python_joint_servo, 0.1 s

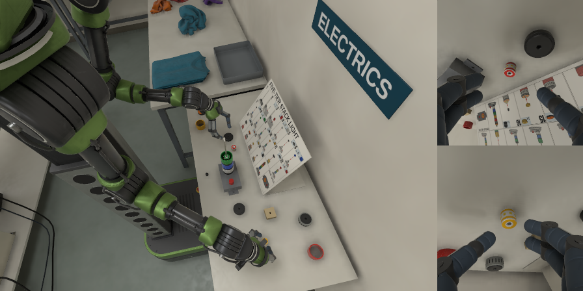R joints 38 -16 96 11 -39 -155, 405 -376 63, 34 30 -89, -53 84 8, 34, tips 0 -26 145, 12 25 147, -12 25 147. L joints -16 -29 113 -25 -46 -100, 368 130 106, 26 -39 -88, 74 66 -8, 64, tips 0 41 145, 12 -40 147, -12 -40 147. Torso joints 740. Base. Camera 301 -519 947, 3 56 -83, 98 -18 -9
right.servo_j([0.656, -0.276, 1.683, 0.199, -0.675, -2.709])
right.gripper.move(0.034)
right.move_thumb(0.000, -0.026, 0.145)
right.move_index(0.012, 0.025, 0.147)
right.move_middle(-0.012, 0.025, 0.147)
left.servo_j([-0.272, -0.514, 1.967, -0.436, -0.799, -1.743])
left.gripper.move(0.064)
left.move_thumb(0.000, 0.041, 0.145)
left.move_index(0.012, -0.040, 0.147)
left.move_middle(-0.012, -0.040, 0.147)
torso.move(0.740)
base.move(0.000, 0.000, 0.000)

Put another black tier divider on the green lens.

left.servo_j([-0.069, -0.482, 1.831, -0.294, -0.612, -1.953])
left.move_index(0.012, -0.041, 0.147)
